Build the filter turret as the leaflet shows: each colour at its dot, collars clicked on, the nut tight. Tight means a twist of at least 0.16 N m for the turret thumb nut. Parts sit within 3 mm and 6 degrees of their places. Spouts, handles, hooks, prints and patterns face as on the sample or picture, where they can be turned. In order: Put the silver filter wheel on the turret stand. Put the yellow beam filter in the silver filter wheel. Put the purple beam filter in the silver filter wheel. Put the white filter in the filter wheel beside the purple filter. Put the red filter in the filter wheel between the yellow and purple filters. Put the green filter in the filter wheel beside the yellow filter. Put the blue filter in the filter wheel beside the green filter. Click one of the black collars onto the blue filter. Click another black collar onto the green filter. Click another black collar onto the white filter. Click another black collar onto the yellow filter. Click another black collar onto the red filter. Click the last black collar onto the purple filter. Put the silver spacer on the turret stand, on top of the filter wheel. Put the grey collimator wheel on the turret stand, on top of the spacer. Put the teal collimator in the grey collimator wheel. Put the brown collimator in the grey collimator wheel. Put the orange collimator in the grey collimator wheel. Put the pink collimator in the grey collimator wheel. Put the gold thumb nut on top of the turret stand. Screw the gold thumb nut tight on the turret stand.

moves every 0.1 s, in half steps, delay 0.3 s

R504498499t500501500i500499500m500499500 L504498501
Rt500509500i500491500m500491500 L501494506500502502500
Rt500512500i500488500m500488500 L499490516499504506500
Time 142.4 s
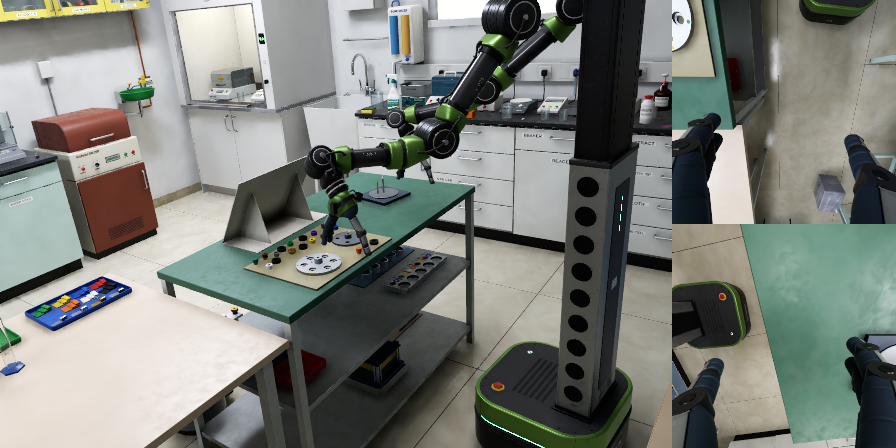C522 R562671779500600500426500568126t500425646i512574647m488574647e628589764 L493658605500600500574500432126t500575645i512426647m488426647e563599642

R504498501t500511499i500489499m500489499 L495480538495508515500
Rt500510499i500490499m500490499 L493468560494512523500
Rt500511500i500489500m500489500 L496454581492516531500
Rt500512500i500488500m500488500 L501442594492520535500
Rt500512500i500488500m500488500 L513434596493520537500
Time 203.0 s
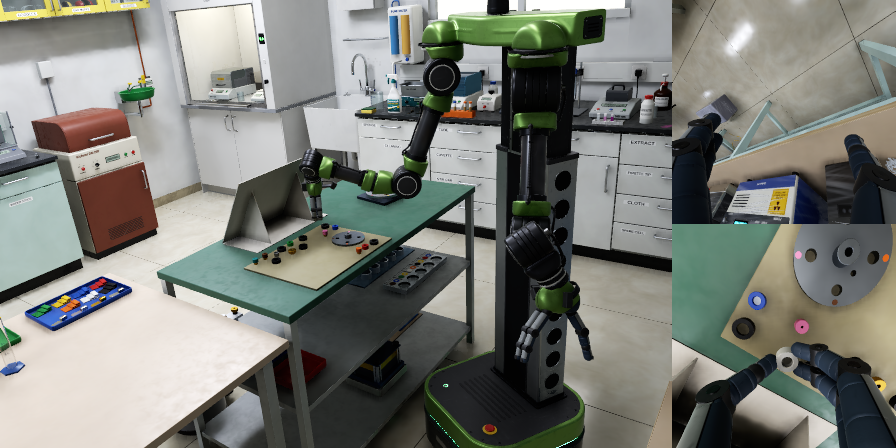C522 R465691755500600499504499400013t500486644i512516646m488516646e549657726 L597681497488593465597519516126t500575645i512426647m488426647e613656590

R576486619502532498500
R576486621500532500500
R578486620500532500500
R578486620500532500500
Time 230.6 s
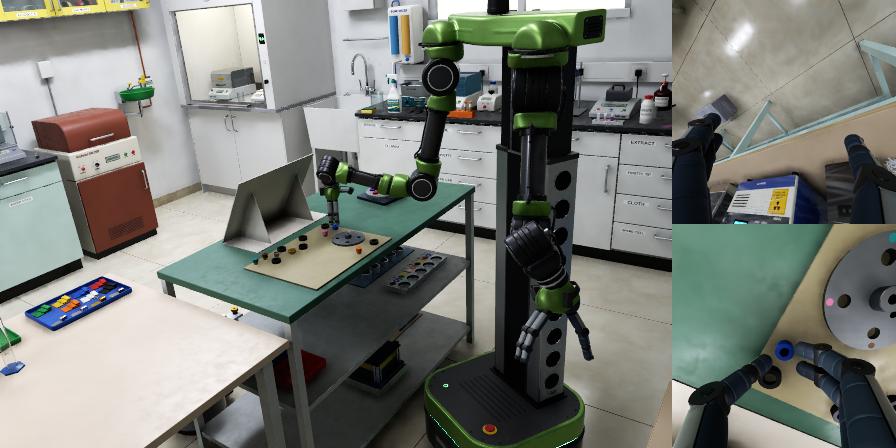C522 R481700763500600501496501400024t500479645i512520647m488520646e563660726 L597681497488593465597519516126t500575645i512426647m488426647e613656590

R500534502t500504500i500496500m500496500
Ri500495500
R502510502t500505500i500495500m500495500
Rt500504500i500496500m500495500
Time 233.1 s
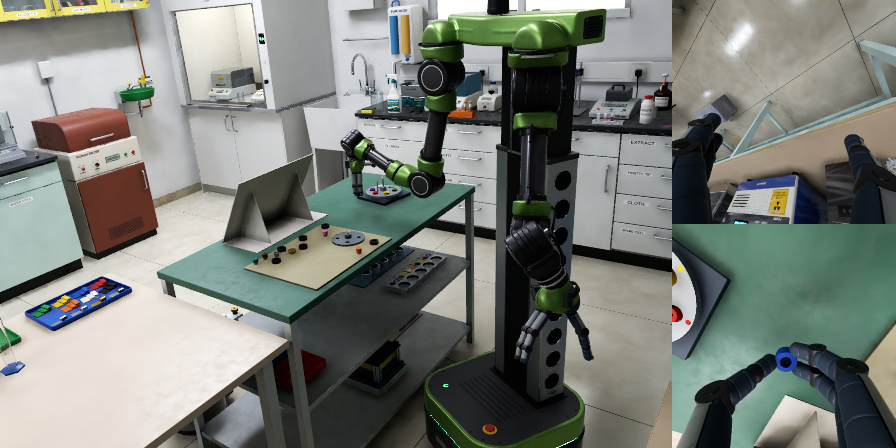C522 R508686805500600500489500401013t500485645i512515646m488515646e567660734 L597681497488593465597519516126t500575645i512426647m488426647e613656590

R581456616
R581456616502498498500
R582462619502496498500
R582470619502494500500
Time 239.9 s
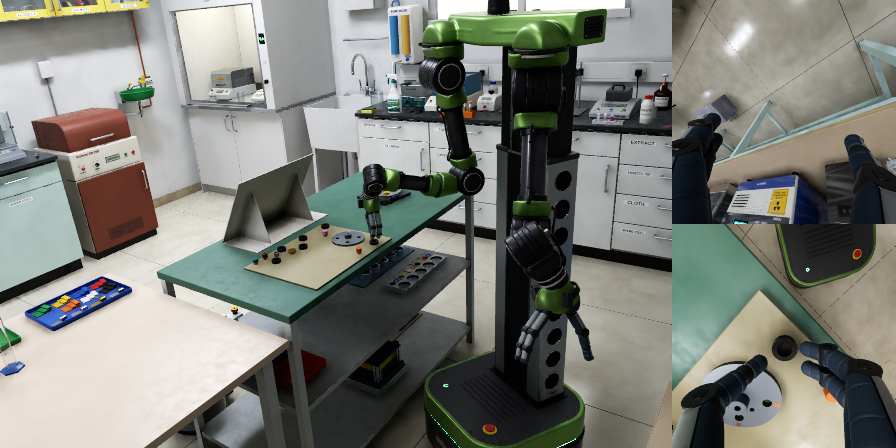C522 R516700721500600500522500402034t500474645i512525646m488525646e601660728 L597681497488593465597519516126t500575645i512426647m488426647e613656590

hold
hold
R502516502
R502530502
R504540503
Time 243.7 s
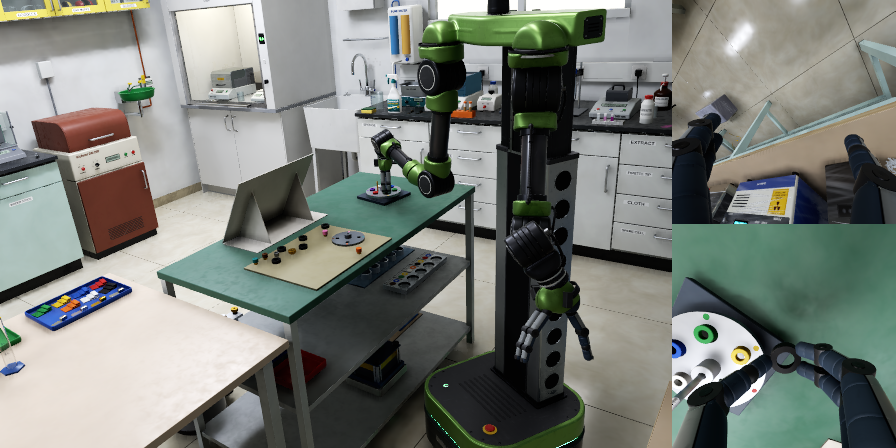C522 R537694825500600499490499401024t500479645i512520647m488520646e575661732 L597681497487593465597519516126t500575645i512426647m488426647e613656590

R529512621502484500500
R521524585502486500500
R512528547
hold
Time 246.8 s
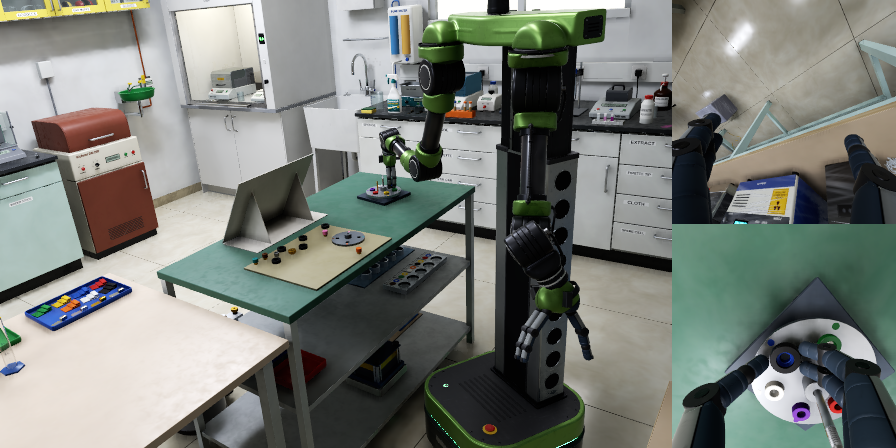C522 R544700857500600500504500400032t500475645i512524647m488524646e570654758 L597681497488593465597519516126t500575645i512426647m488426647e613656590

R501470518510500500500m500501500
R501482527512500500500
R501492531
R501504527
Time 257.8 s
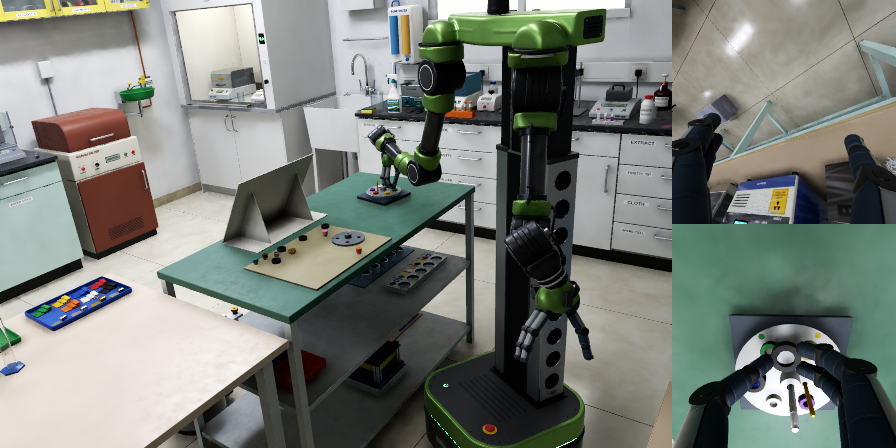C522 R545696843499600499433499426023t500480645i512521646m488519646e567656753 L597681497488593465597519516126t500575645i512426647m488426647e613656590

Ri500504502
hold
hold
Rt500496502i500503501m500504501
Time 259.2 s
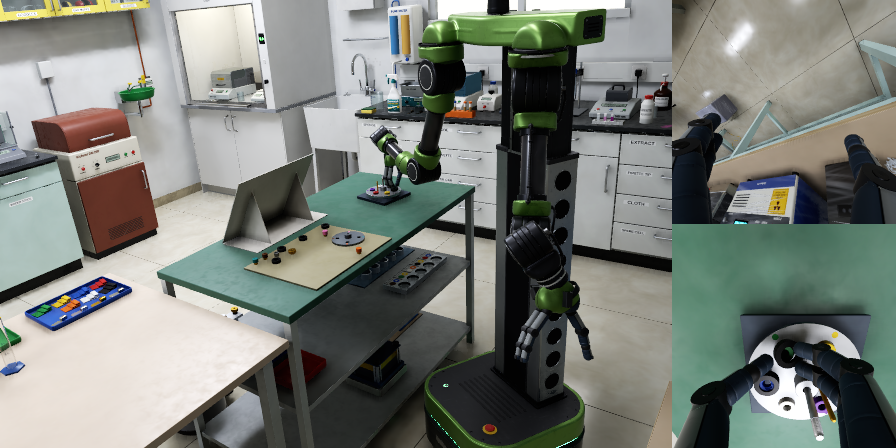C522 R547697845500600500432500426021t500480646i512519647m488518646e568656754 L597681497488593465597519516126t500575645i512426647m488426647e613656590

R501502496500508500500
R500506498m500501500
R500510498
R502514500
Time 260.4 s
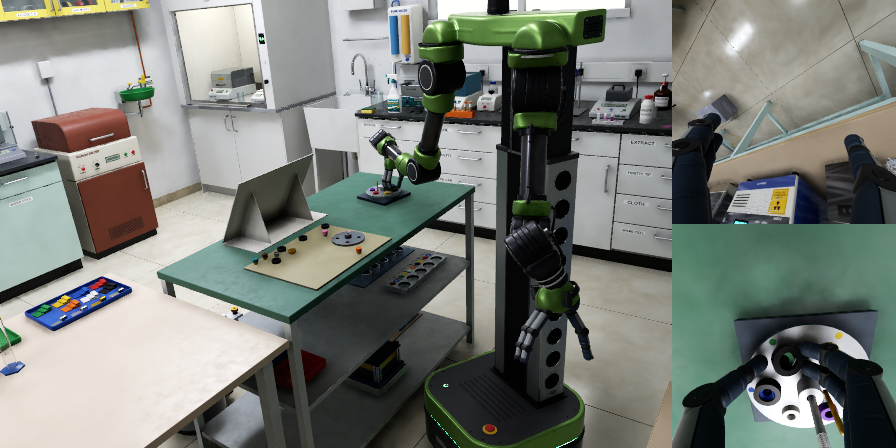C522 R547700845500600500427500431034t500474645i512525647m488525647e567655754 L597681497488593465597519516126t500575645i512426647m488426647e613656590

R502500500t500501500i500499500m500499500
Rt500505499i500496499m500497499
Rt500501500i500499500m500498500
Rt500503499i500497499m500496499
Rm500497500
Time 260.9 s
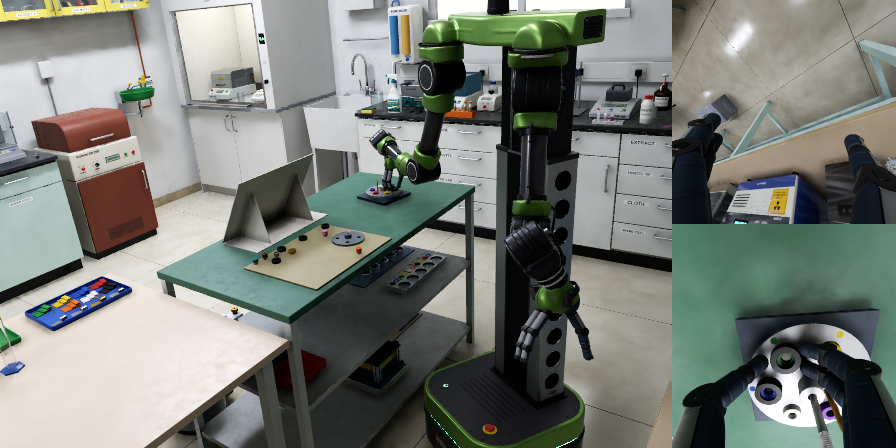C522 R547700845500600500427500431032t500475645i512524647m488524647e567655754 L597681497488593465597519516126t500575645i512426647m488426647e613656590

Rt500499500i500499500m500499500
Rt500497501i500503500m500503500
Rt500496501i500503501m500504500
hold
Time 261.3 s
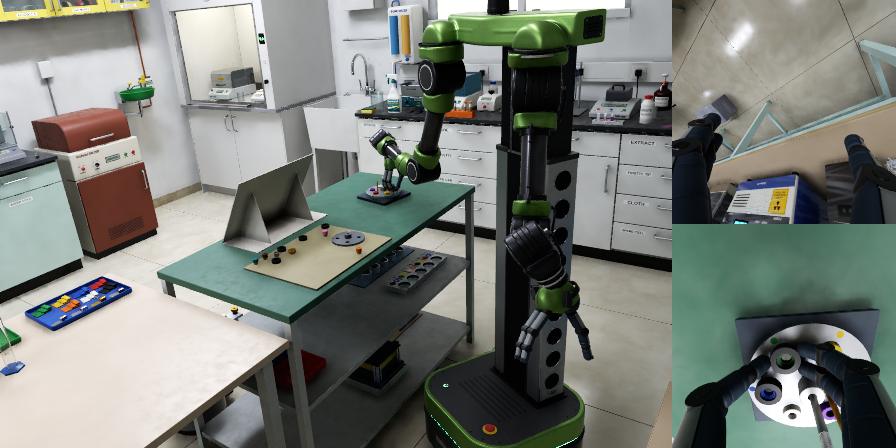C522 R547700845500600500427500431027t500478644i512522646m488522646e567655754 L597681497488593465597519516126t500575645i512426647m488426647e613656590

hold
Ri500501500
hold
R502496500
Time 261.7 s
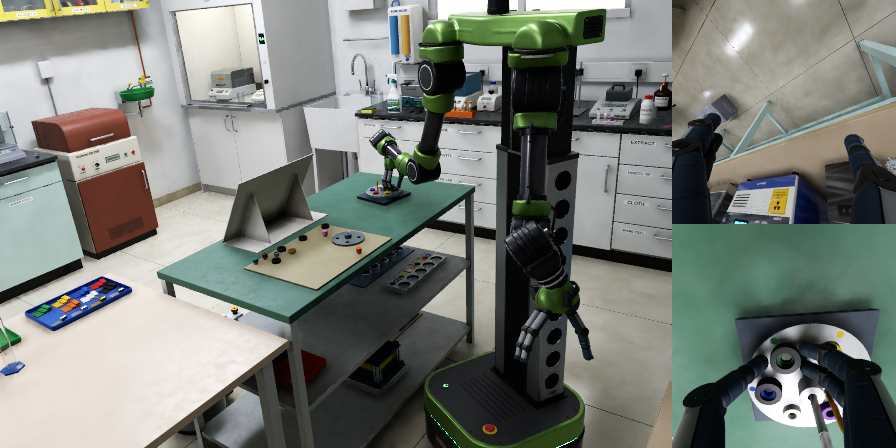C522 R547700845500600500427500431034t500474645i512525647m488525646e567655754 L597681497488593465597519516126t500575645i512426647m488426647e613656590

R502484500
R504470501
R511468508503500496500
R518474515507500493500
R523488518505500493500
R523498518
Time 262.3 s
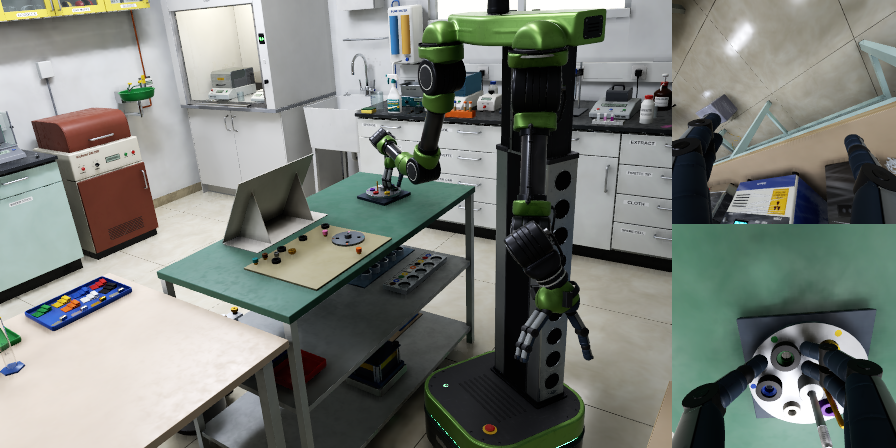C522 R547698845500600500427500431034t500474645i512525647m488526646e567655755 L597681497488593465597519516126t500575645i512426647m488426647e613656590

R518508515
R511516508
R506524503
R504528501
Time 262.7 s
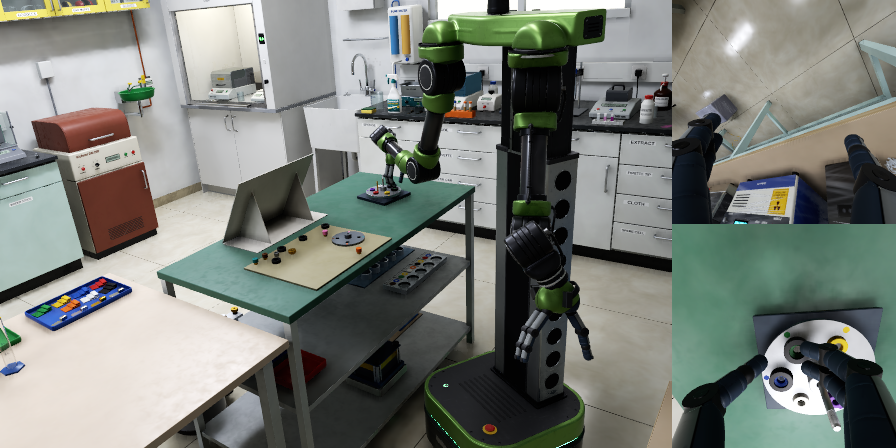C522 R549695848503600503427504431034t500474645i512525647m488526646e567655756 L597681497488593465597519516126t500575645i512426647m488426647e613656590

R502536500
R502544500m500500501
R504544501500500498500
R504542503
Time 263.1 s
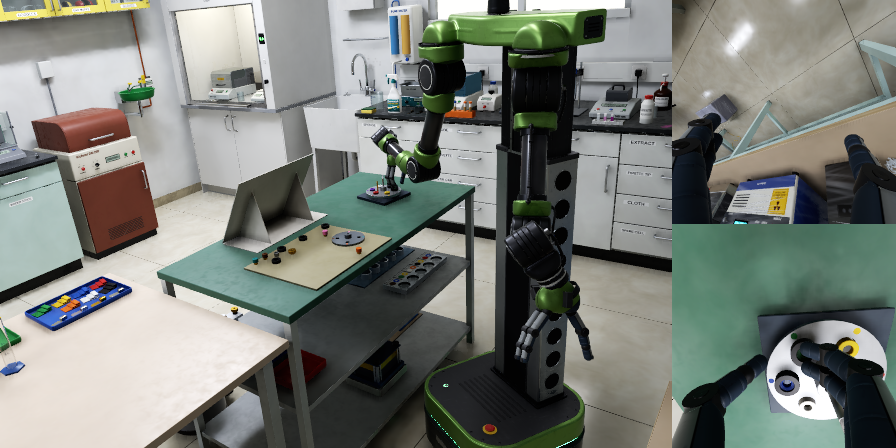C522 R551697849503600503427504431034t500474645i512525646m488525646e567655756 L597681497488593465597519516126t500575645i512426647m488426647e613656590

Ri500502503m500502503
Ri500502504m500502504
Ri500503504
Ri500503505m500503504
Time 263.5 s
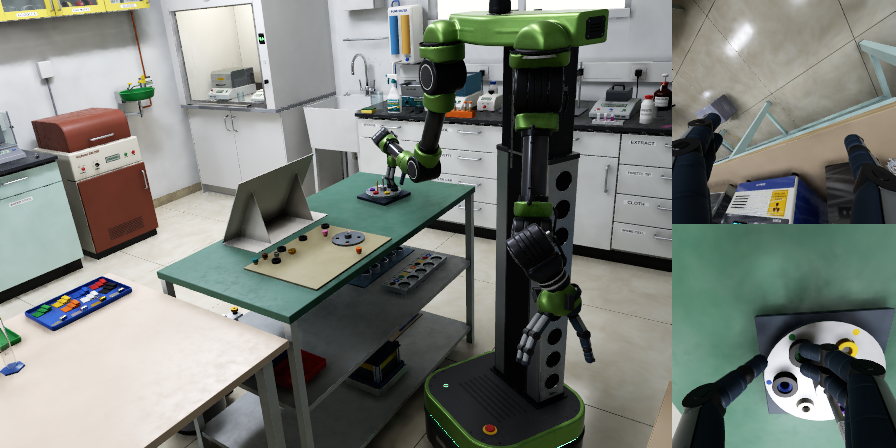C522 R551698849502600503428504431033t500474645i512524644m488524644e567654756 L597682496487593465597519516126t500575645i512426647m488426647e613656590

R504532501m500503504
R502518500i500503505m500503504
R500508498m500503504
R499506496
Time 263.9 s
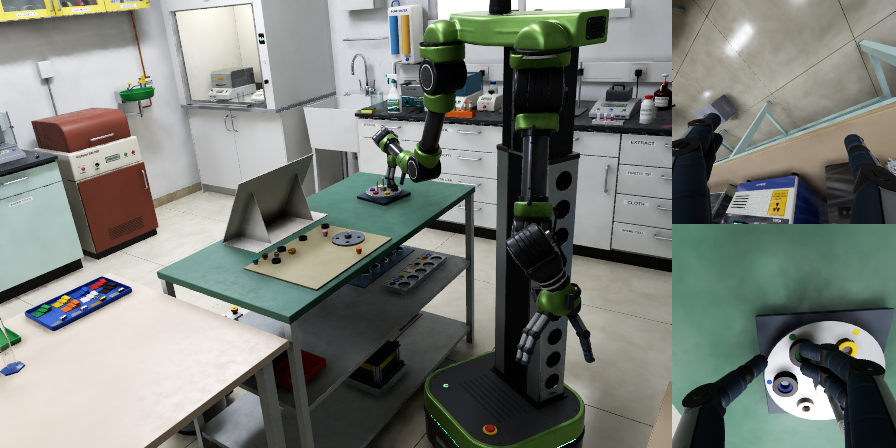C522 R551698849501600503428503431033t500474645i512524645m488524645e568654757 L597682496487593465597519516126t500575645i512426647m488426647e613656590

R497502493i500503502
R499494494m500503501
R489486484i500505501
R468476466500498498500m500504500
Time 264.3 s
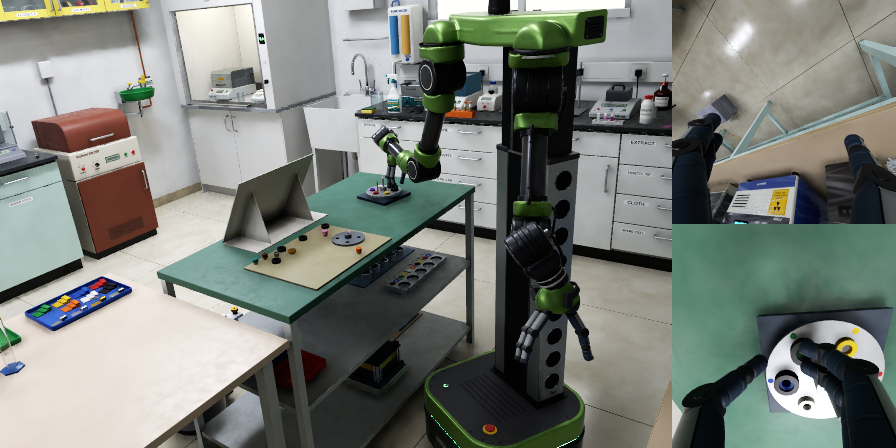C522 R551697849502600503428503431034t500474645i512525648m488525648e568655756 L597681497487593465597519516126t500575645i512426647m488426647e613657590

R445476443500494500500i500500498m500500498
R424484423500492500500i500498498m500498498
R412494411498490502500
R407502406498488502500i500499499
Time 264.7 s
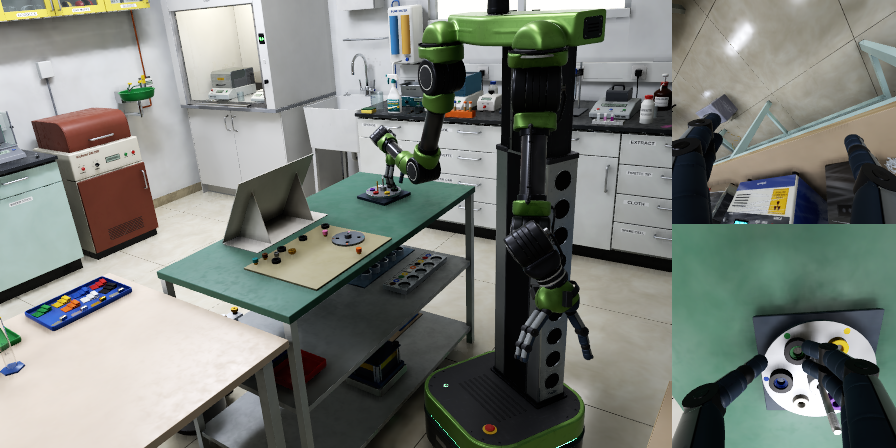C522 R549695847504600503428505431036t500474645i512528649m488527649e567655754 L597681497488593465597519516126t500575645i512426647m488426647e613656590

R405504406498486502500
R405506406498486502500
R405504406498486502500
R405506406498484502500
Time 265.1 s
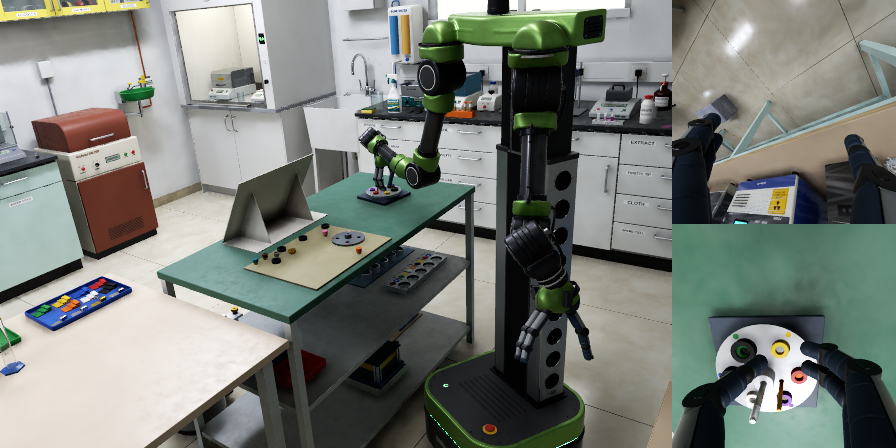C522 R537693835503600503431505428035t500474645i512526647m488525647e565657747 L597681497488593465597519516126t500575645i512426647m488426647e613656590

R405504406498484502500
R405506406498484502500
R406506404496484501500
R406506404495482503500
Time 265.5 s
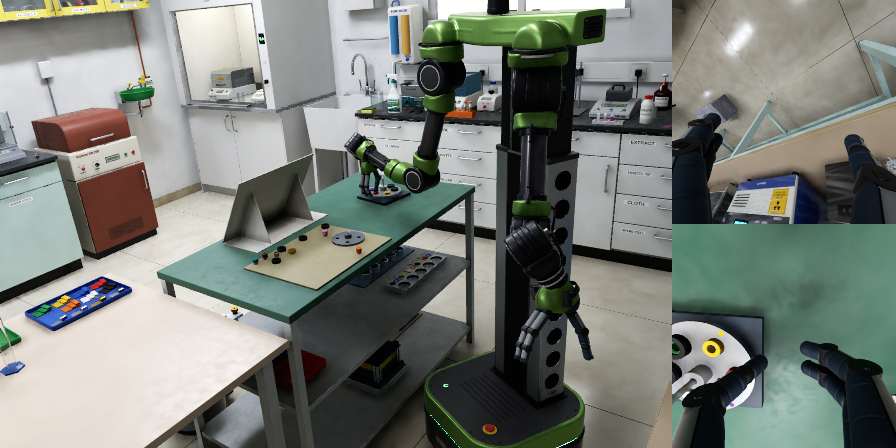C522 R521694819503600503437504422034t500474645i512525647m488525647e564659740 L597681497488593465597519516126t500575645i512426647m488426647e613656590

R405504406495482503500
R405504406497482504500
R405504406498482502500
R405504406498484502500
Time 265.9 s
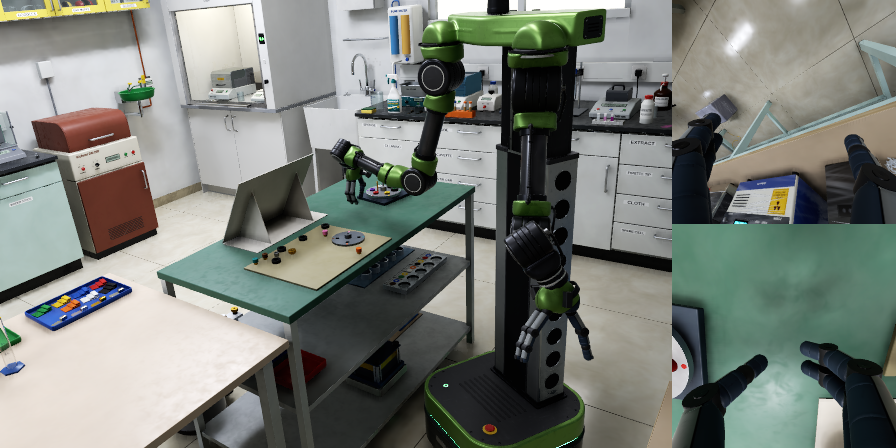C522 R503695801502600502446503416034t500474645i512525647m488525647e561659737 L597681497488593465597519516126t500575645i512426647m488426647e613656590

R407506406498484502500
R409510408498486502500
R422514423498488502500
R445520445
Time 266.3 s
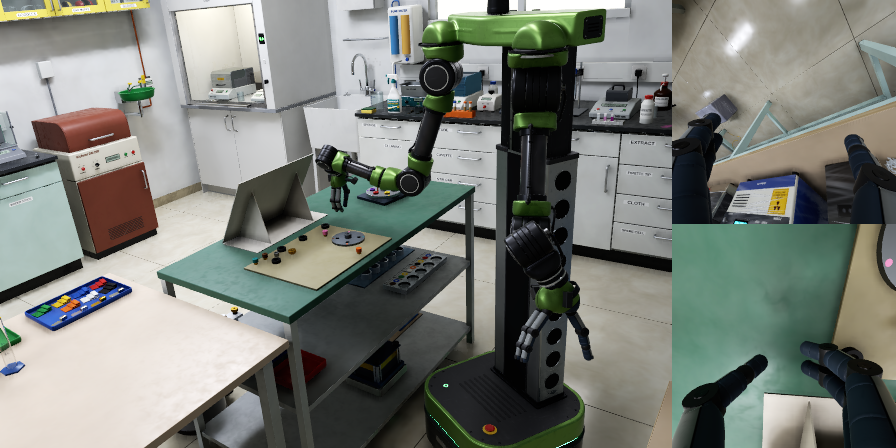C522 R487696785501600501454501411034t500474645i512525647m488525647e555658734 L597681497488593465597519516126t500575645i512426647m488426647e613656590

R469520468
R486512485500498502500
hold
hold
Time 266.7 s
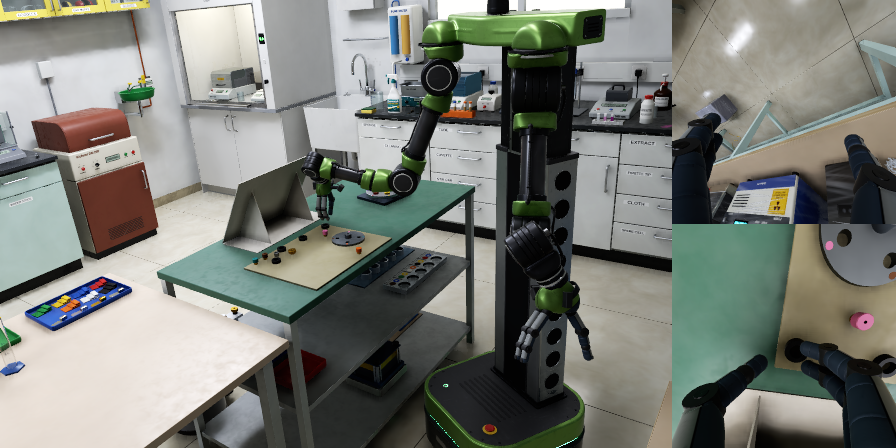C522 R473698772501600500461501408034t500474645i512525647m488525647e548656732 L597681497488593465597519516126t500575645i512426647m488426647e613656590

hold
R502514502
R500528502498500502500
R502538502
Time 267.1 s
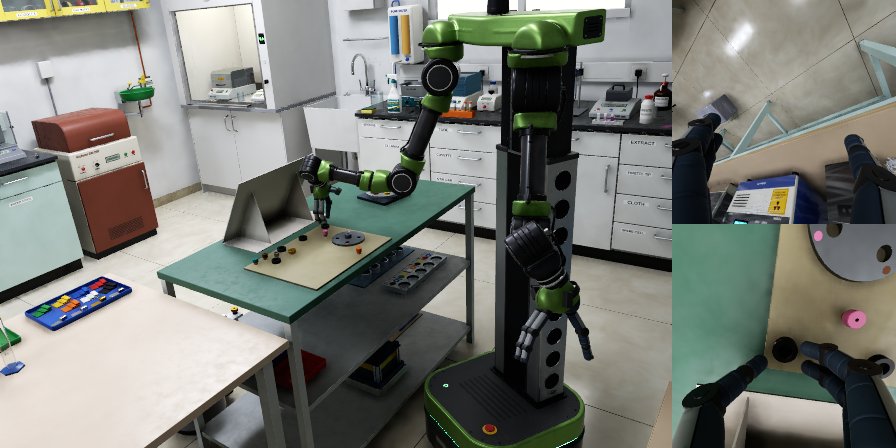C522 R471700770500600500462500408034t500474645i512525647m488525647e547655731 L597681497488593465597519516126t500575645i512426647m488426647e613656590

R502536502t500504500i500496500m500495500
Ri500495500m500494500
Rt500505500i500495500
Rt500502499i500498499m500498499
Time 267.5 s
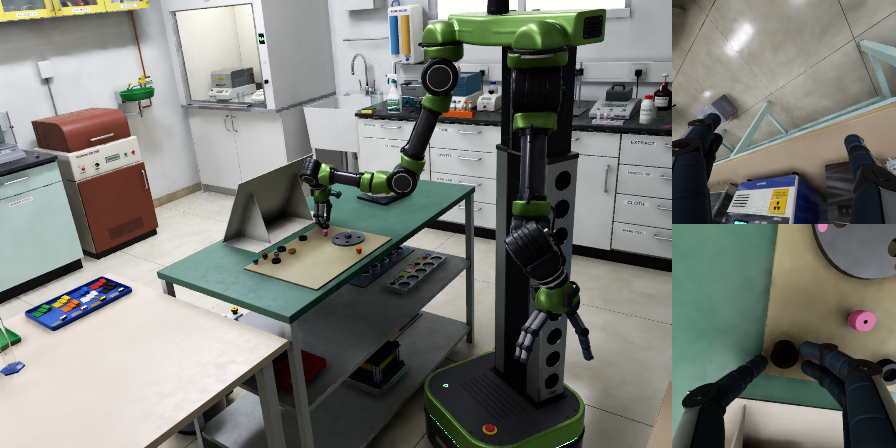C522 R471704770500600499462499408034t500474645i512525647m488525647e547655731 L597681497488593465597519516126t500575645i512426647m488426647e613656590

Rt500505498i500497498m500495498
Rt500508497i500495498m500493497
Rm500493498
Ri500495499m500493498
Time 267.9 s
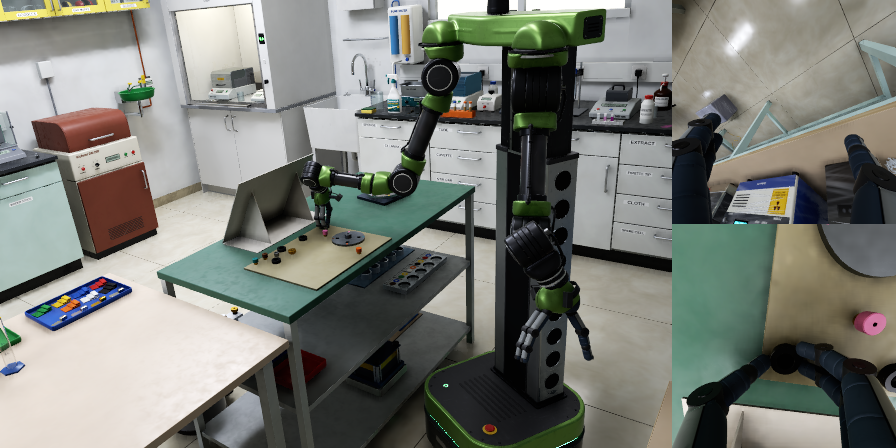C522 R471706770499600499462499408027t500477645i512521646m488521647e548656731 L597681497488593465597519516126t500575645i512426647m488426647e613656590

hold
R501492504
R505478507
R519466528500504500500
R540458558500510500500
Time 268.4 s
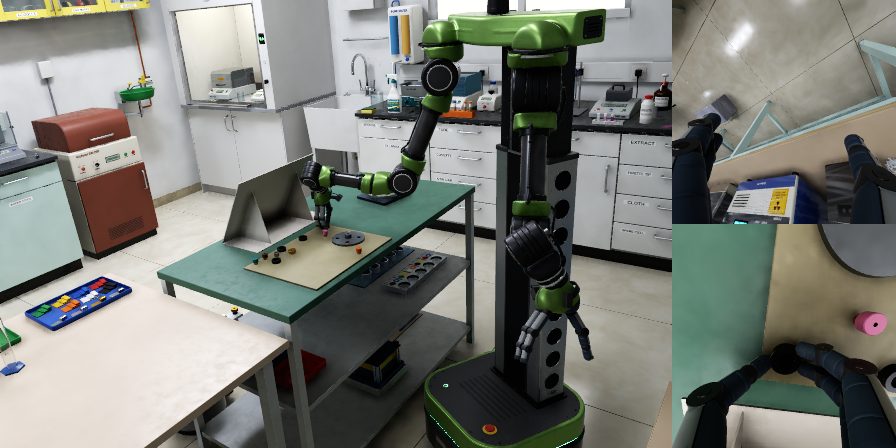C522 R471707770499600499462499408025t500478644i512520646m488521646e548656731 L597681497488593465597519516126t500575645i512426647m488426647e613656590

R559460588500514500500
R571462604500518500500
R577466612500520498500
R579468614500520498500
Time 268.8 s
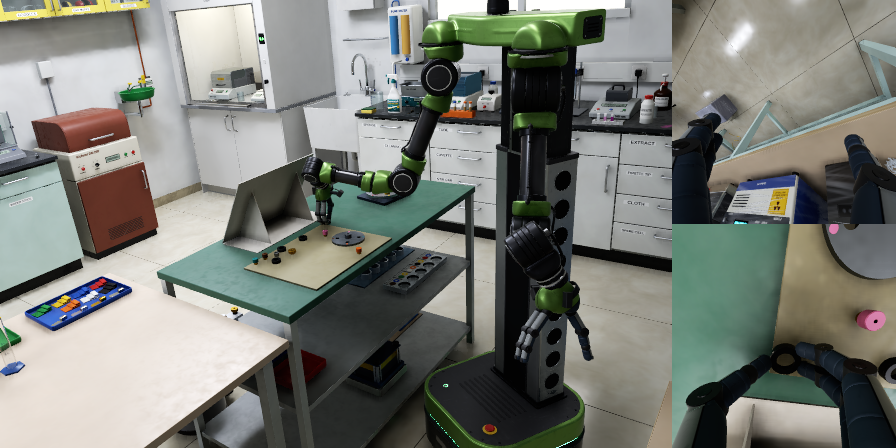C522 R473702774499600499460499408025t500478644i512520646m488521646e549656732 L597681497488593465597519516126t500575645i512426647m488426647e613656590

R579470616500520498500
R579470616502520500500
R579470616502520500500t500508498i500494498m500492498
R579468616502520500500
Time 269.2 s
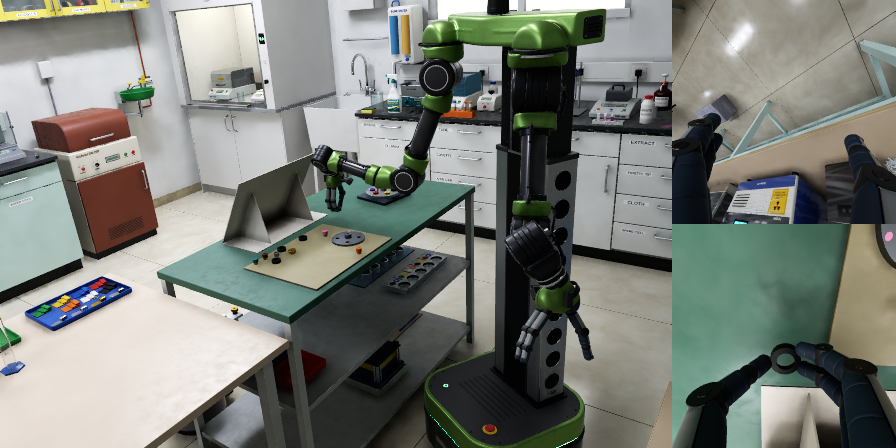C522 R485696792500600499450499413025t500478644i512520646m488521646e552656737 L597681497487593465597519516126t500575645i512426647m488426647e613656590

R579468616500518498500t500509498i500493498
R579470614500518498500
R579470616500516498500
R579470614502516500500
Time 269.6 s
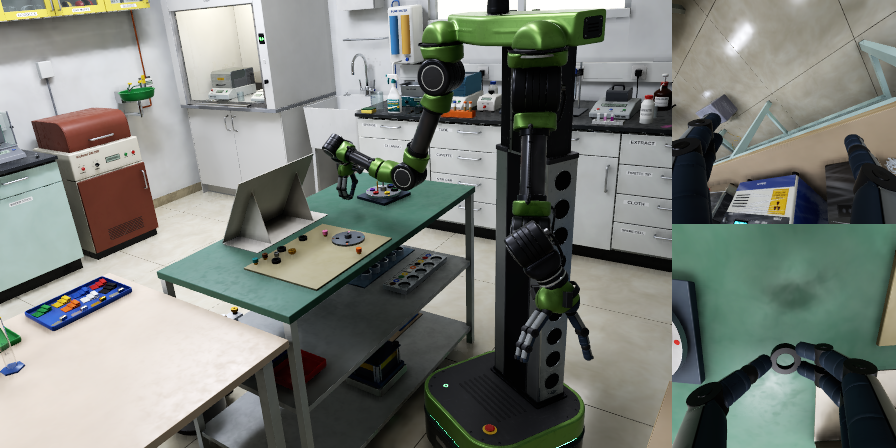C522 R498691811499600499440499420024t500479644i512520646m488520646e553655744 L597681497488593465597519516126t500575645i512426647m488426647e613656590

R581468616502514500500
R581468614502514500500
R579476614500512498500
R579488614500512498500
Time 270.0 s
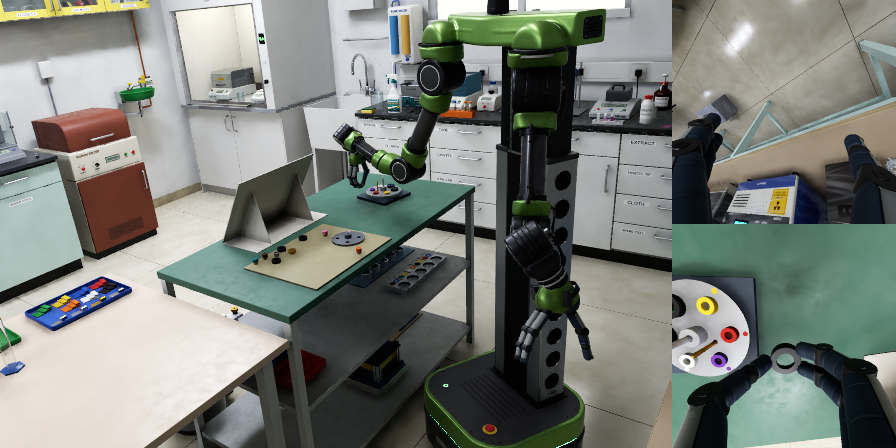C522 R511687830500600499433499426024t500479645i512520646m488520646e553652754 L597681497488593465597519516126t500575645i512426647m488426647e613656590

R573516605
R560554584
R543574556
R523574531
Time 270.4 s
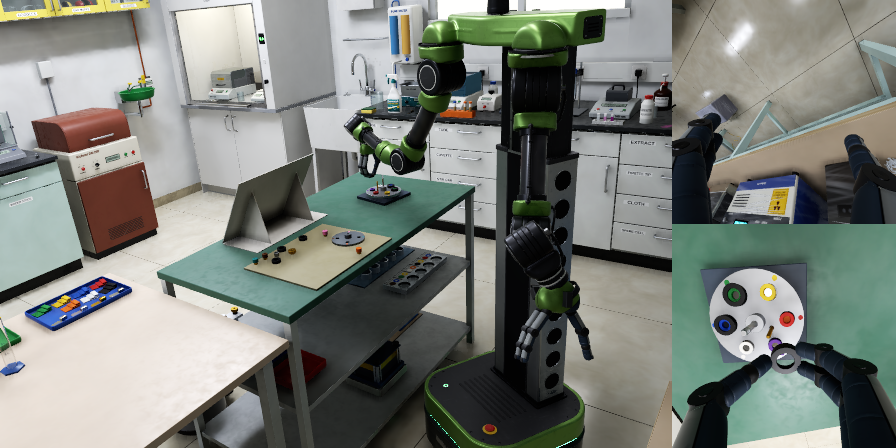C522 R523683849500600499428500431024t500479645i512520646m488520646e554647766 L597681497488593465597519516126t500575645i512426647m488426647e613656590

R510554512
R504530503
hold
hold
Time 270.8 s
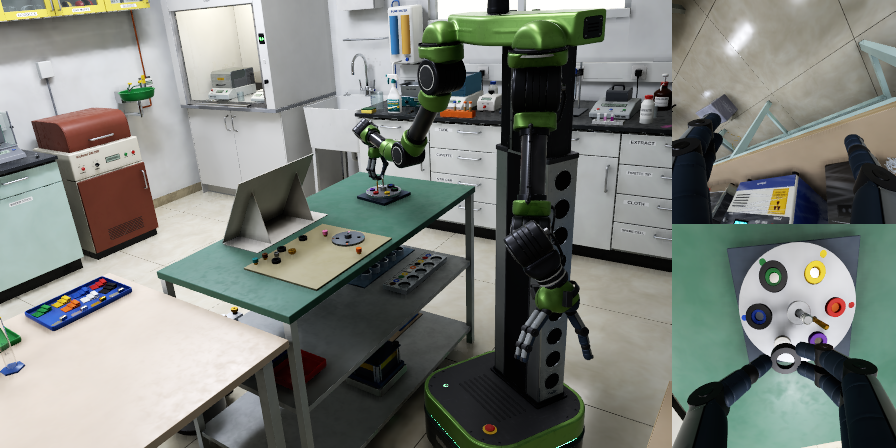C522 R531692861501600499426500432024t500479645i512520646m488520646e556644772 L597681497488593465597519516126t500575645i512426647m488426647e613656590

hold
hold
R503500496
R505502495
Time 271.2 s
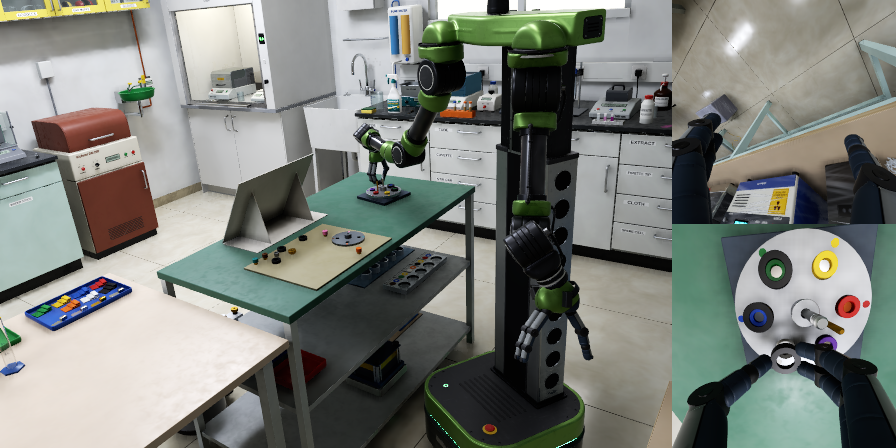C522 R532696861501600500426500432024t500479645i512520646m488520646e556644772 L597681497488593465597519516126t500575645i512426647m488426647e613656590

R505506497
R504508499
R502516500
R502520498t500507498i500495499m500494498
R502516498t500502499i500498499m500498499
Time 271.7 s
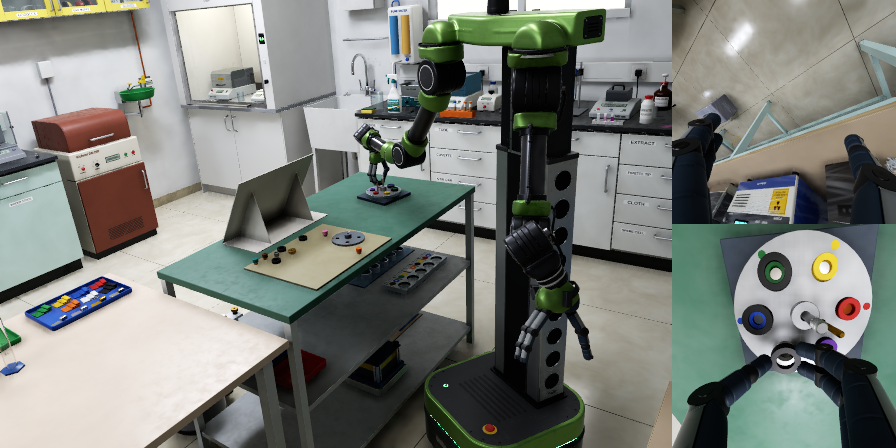C522 R532697861501600500426500432024t500479645i512520646m488520646e557644772 L597681497488593465597519516126t500575645i512426647m488426647e613656590

Rt500499500i500501500m500501500
R502500500t500498500i500502500m500502500
Rt500498500i500503500m500503500
Rt500498500m500502500
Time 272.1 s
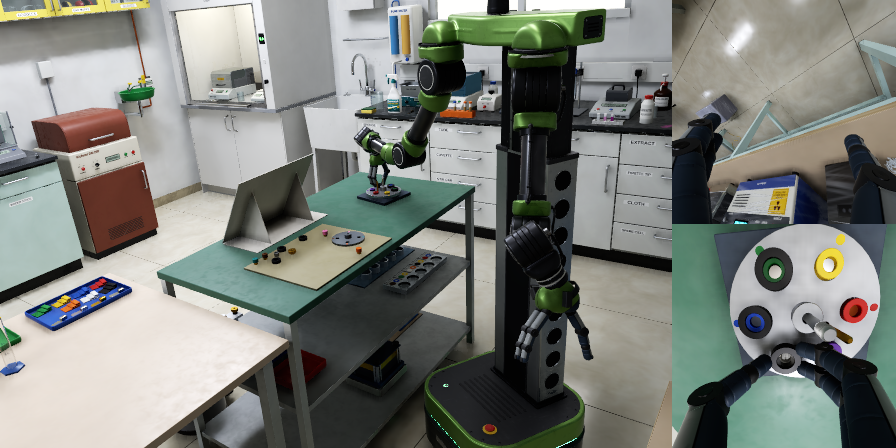C522 R532700861501600499426500432025t500479645i512521646m488521646e557644772 L597681497488593465597519516126t500575645i512426647m488426647e613656590

Ri500501500
Rt500499500i500501500m500501500
Rt500499500m500501500
R502490500
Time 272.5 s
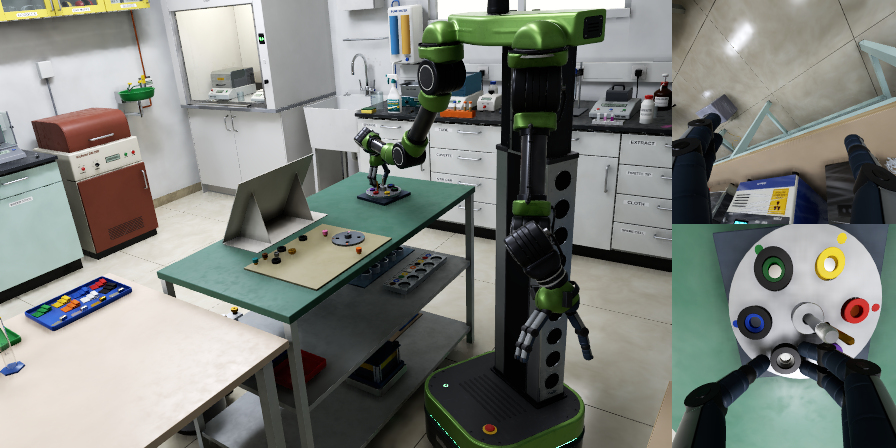C522 R532700861501600500426500432030t500476645i512523646m488524647e557644772 L597681497488593465597519516126t500575645i512426647m488426647e613656590

R502476500i500501500
R508470503502500498500t500499500
R516472511507500495500
R523482516509500494500
R525492521
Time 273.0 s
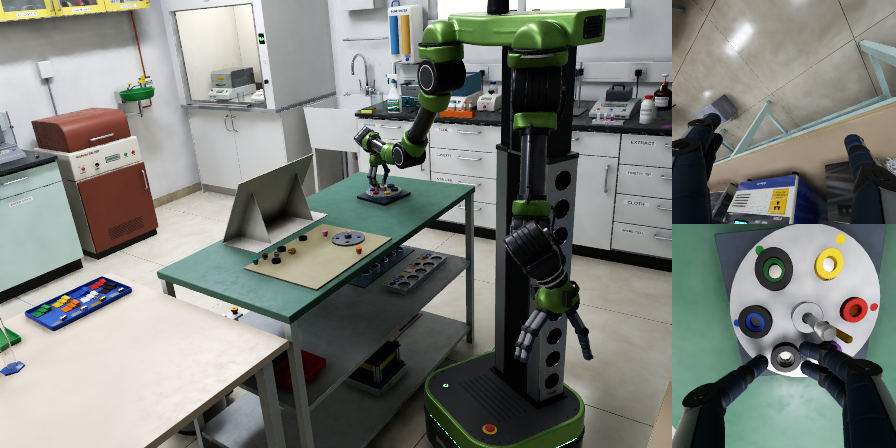C522 R532699861501600500426500432033t500475645i512524646m488525647e557644772 L597681497488593465597519516126t500575645i512426647m488426647e613656590

R521502518
R514512513
R509520506
R504526501
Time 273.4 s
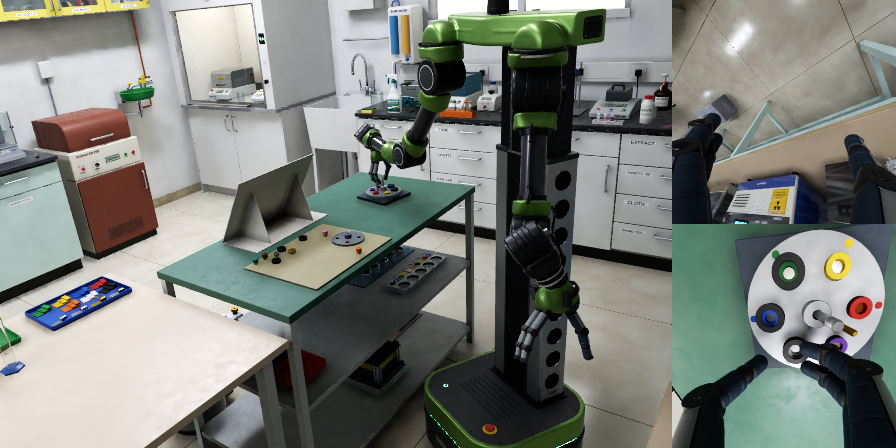C522 R534695863503600503426504432034t500474645i512525646m488525647e557644772 L597681497488593465597519516126t500575645i512426647m488426647e613656590

R502530498
R502540498i500501501m500501501
R504544499
R504542501m500503502
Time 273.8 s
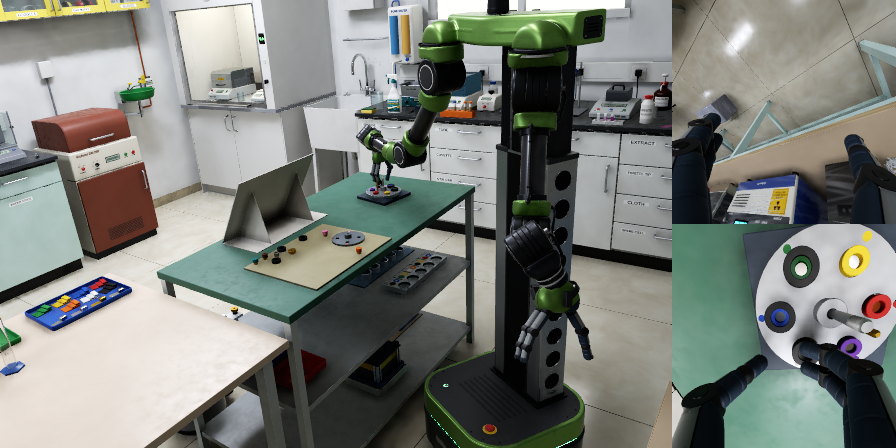C522 R536697865503600504426505432033t500474645i512525646m488524646e557644773 L597681497488593465597519516126t500575645i512426647m488426647e613656590

Ri500503503
Ri500504504m500504503
Rm500505504
Ri500505505
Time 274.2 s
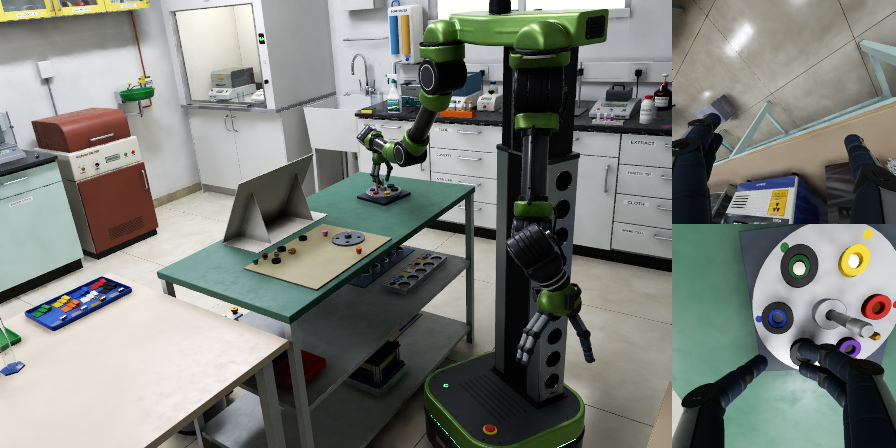C522 R536698865502600505427505432032t500474645i512523644m488523645e557643773 L597682496487593465597519516126t500575645i512426647m488426647e613656590

R504538501i500505505m500506504
R502526500i500505505m500506504
R502512498i500506505
R502506498m500506503
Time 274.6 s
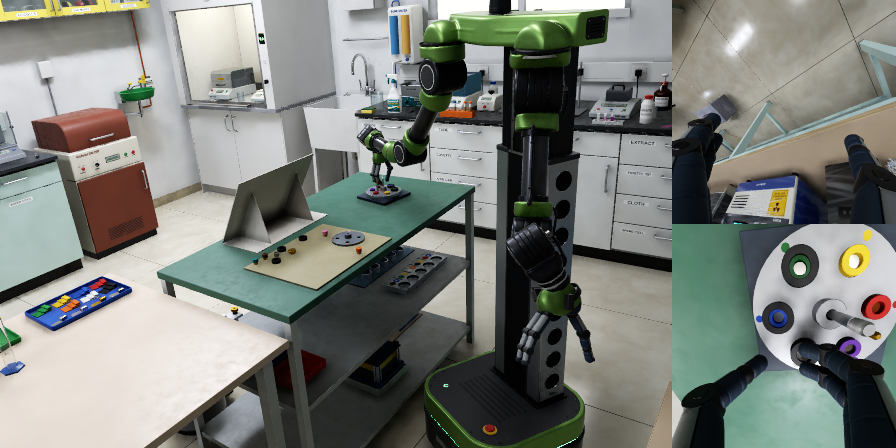C522 R536698865502600504427504432032t500474645i512524645m488523645e557643774 L597682496487593465597519516126t500575645i512426647m488426647e613656590

R502504498
R503498496
R501486494m500504501
R494456487i500504500
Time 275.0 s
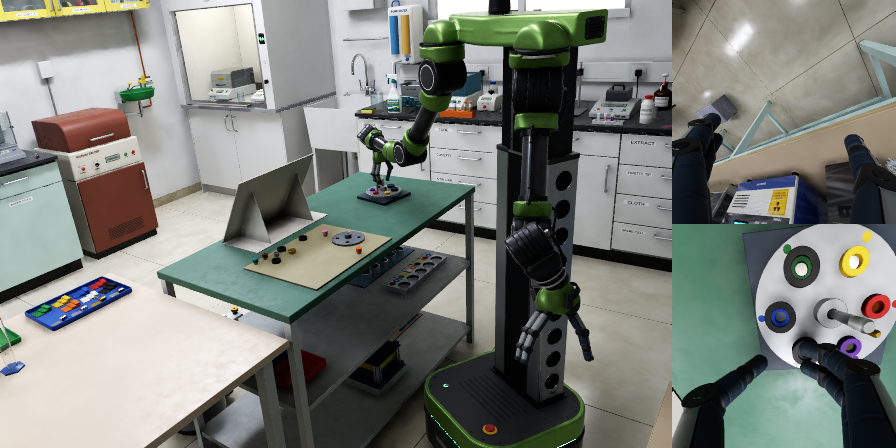C522 R536697865502600503426504432034t500474645i512525648m488525648e558643774 L597681497487593465597519516126t500575645i512426647m488426647e613656590

R486428475500502500500i500502499m500498498
R465424449500500500500i500498498m500496498
R446440419500498500500i500497498
R429470398498494500500i500497498
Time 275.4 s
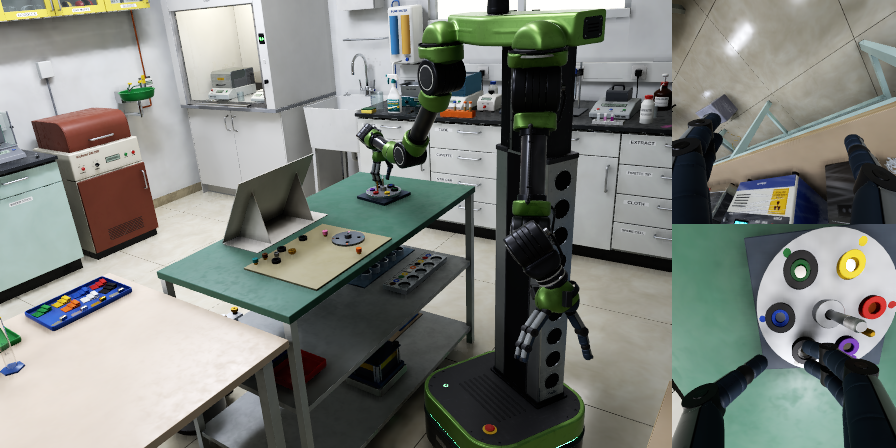C522 R536695864503600504426505432038t500474645i512529650m488529649e558644772 L597681497488593465597519516126t500575645i512426647m488426647e613656590

R423492386498492502500
R419506384498490502500
R419512384498488502500
R419514384498486502500
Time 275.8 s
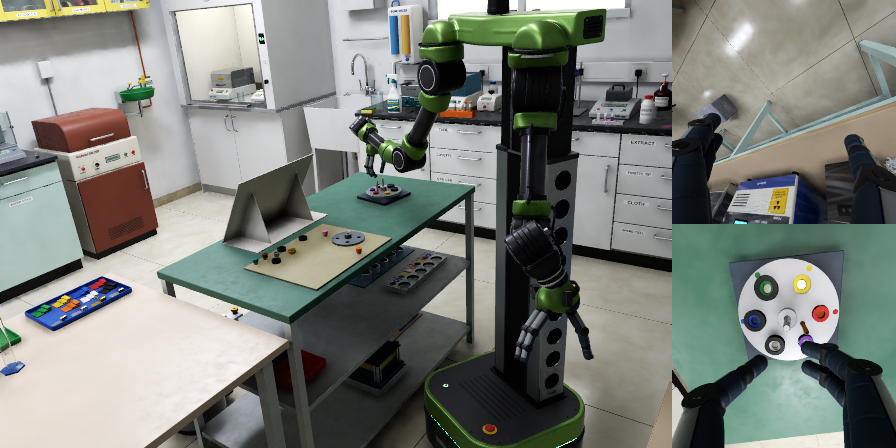C522 R528685853503600504427505432035t500474645i512526647m488526647e555647766 L597681497488593465597519516126t500575645i512426647m488426647e613656590

R419514384498486502500
R419514384498486502500
R417514383498484502500
R417514383498484502500
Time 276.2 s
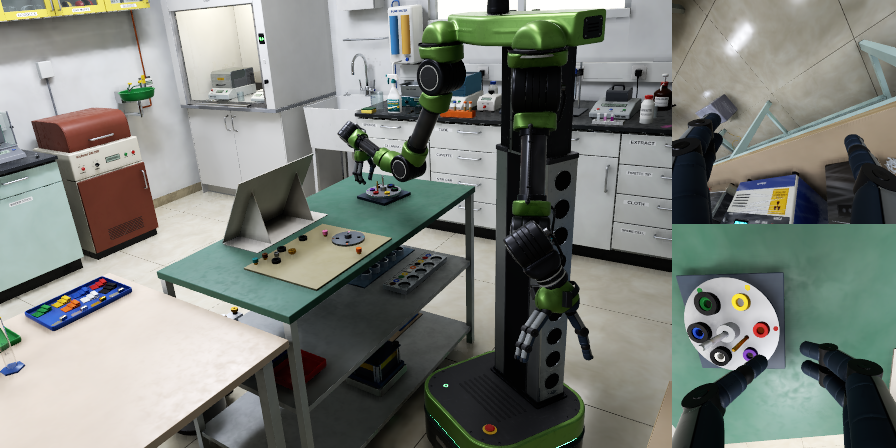C522 R514686834503600504432504427034t500474645i512525646m488526647e554652755 L597681497488593465597519516126t500575645i512426647m488426647e613656590

R419514384496482501500
R419514386496482501500
R419514386498482502500
R419514384498482502500
